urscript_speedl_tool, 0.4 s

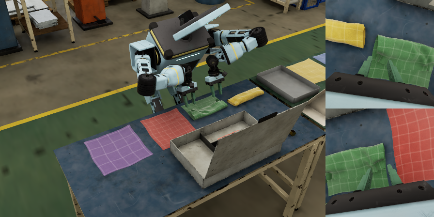R 155 1208 1633, 19 94 -30, -85 0 -53, 43. L 327 1209 1737, 19 94 -30, -87 1 -50, 43. Base. Camera 1272, -1 61 80, 100 1 0

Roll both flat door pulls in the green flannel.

speedl(in_tool([0.022, -0.002, -0.023, 0.03, -0.23, -0.38]), a=5) # right
rq_move(138) # right
speedl(in_tool([0.021, 0.005, -0.024, -0.03, -0.21, 0.40]), a=5) # left
rq_move(138) # left
set_base([0.000, 0.000, 0.000])
